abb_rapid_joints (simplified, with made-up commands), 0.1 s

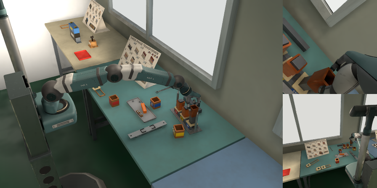R joints 22 69 40 32 -20, 797 -299 1006, -3 -21 -98, 99 -11 0, 23, tips 16 20 124, 15 72 125, 6 45 63. Torso joints 726. Base. Camera -70 -1201 1994, 39 71 -59, 87 -49 -1
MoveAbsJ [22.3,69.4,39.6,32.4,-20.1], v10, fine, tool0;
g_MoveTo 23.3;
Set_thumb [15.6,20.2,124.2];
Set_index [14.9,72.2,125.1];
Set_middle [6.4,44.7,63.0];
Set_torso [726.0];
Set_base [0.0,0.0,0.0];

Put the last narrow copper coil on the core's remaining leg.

MoveAbsJ [22.2,69.5,40.0,31.9,-20.1], v30, fine, tool0;
g_MoveTo 7.9;
Set_thumb [16.4,40.2,119.3];
Set_index [17.3,53.5,120.2];
Set_middle [6.4,44.2,63.8];
Set_base [0.2,0.0,0.0];
